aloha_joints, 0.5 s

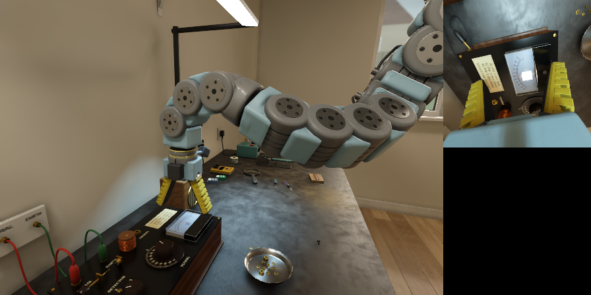R joints -12 9 -30 22 -60 -39 79, 540 313 124, 1 0 -100, -91 -40 -1, 92. Torso joints 366. Base. Camera 127 642 415, 64 -73 -24, -75 -66 1
[-0.210, 0.160, -0.529, 0.391, -1.053, -0.679, 1.374, 1.00, 0.366, 0.000, 0.000, 0.000]

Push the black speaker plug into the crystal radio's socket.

[0.092, 0.265, -0.470, 0.241, -0.650, -0.642, 1.379, 0.41, 0.366, 0.000, 0.000, 0.000]
